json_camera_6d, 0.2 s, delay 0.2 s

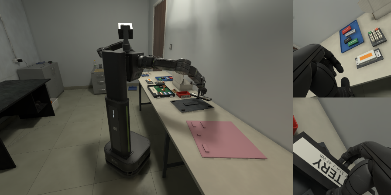R 511 -16 1267, -1 91 40, 76 -26 60, 51, tips 13 5 105, 20 69 105, 5 69 105, -9 36 47, -18 36 42. L -161 -496 1670, -2 91 41, -85 20 -49, 5, tips 15 -27 91, 15 -52 92, 5 -36 62, -8 -33 55, -17 -33 50. Base. Camera 572, 1 -91 -41
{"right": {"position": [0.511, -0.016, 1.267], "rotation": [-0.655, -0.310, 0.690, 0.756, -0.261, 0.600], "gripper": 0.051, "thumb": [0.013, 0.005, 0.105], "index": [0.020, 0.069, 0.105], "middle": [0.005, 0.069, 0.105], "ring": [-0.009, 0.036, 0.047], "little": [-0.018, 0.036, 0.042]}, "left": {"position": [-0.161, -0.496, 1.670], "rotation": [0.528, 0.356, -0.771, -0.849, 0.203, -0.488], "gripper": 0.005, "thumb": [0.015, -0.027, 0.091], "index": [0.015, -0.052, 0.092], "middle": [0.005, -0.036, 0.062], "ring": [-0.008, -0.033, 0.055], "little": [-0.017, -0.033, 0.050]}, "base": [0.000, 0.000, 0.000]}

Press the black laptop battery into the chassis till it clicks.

{"right": {"position": [0.427, -0.043, 1.321], "rotation": [-0.941, -0.152, 0.302, 0.338, -0.382, 0.860], "gripper": 0.036, "thumb": [0.014, 0.025, 0.103], "index": [0.019, 0.058, 0.104], "middle": [0.005, 0.059, 0.103], "ring": [-0.009, 0.035, 0.047], "little": [-0.018, 0.036, 0.042]}, "left": {"position": [-0.162, -0.496, 1.670], "rotation": [0.528, 0.355, -0.771, -0.849, 0.203, -0.488], "gripper": 0.005, "thumb": [0.015, -0.027, 0.091], "index": [0.015, -0.051, 0.092], "middle": [0.005, -0.036, 0.062], "ring": [-0.008, -0.033, 0.055], "little": [-0.017, -0.033, 0.050]}, "base": [0.000, 0.000, 0.000]}
